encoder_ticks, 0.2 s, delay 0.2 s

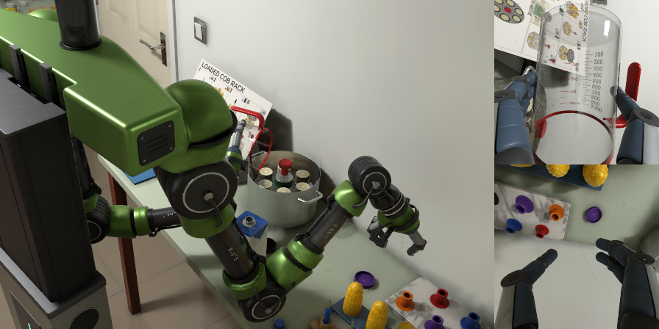R joints 22 15 126 -25 -101 -128, 524 -421 1065, 34 6 -94, -17 98 0, 58, tips 0 -38 146, 12 36 147, -12 37 146. L joints -38 -4 101 -130 -69 -81, 556 112 1088, 86 50 0, -1 1 100, 111, tips 0 60 146, 12 -65 147, -12 -70 147. Torso joints 645. Base. Camera -380 -765 1902, 61 55 -57, 69 -72 3
2298,2221,3477,1769,895,590,58,0,-38,146,12,36,147,-12,37,146,1614,2006,3202,570,1261,1125,111,0,60,146,12,-65,147,-12,-70,147,645,0,0,2048

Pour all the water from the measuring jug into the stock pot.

2298,2221,3477,1768,895,590,58,0,-38,146,12,37,147,-12,38,147,1614,2009,3246,740,1131,1261,96,0,38,148,12,-40,150,-12,-58,150,645,0,0,2048
